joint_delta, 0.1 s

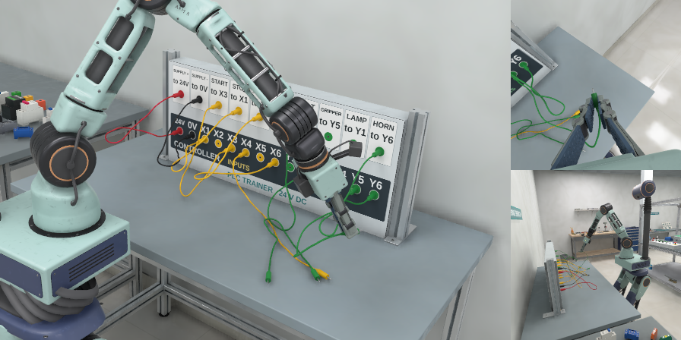R joints 30 26 -42 113 64 34 -77, 337 -479 189, 41 -31 -86, -61 -79 0, 11. Torso joints 347. Base. Camera -715 -863 796, 79 46 -41, 52 -85 6

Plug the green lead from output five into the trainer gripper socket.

R480432488530430545464489 B500500500
